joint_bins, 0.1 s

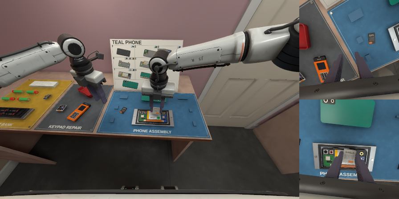R joints 107 13 -115 91 -73 70 -101, 456 -34 52, 0 0 -100, -14 -99 0, 35. L joints 86 47 -81 95 88 -96 25, 492 251 89, 0 0 -100, -38 -93 0, 36. Torso joints 347. Base. Head 0 48. Camera 149 0 471, 67 0 -74, 0 -100 0

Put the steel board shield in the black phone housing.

126 118 130 125 128 128 130 60 128 128 128 128 128 128 128 72 128 128 128 128 128 128
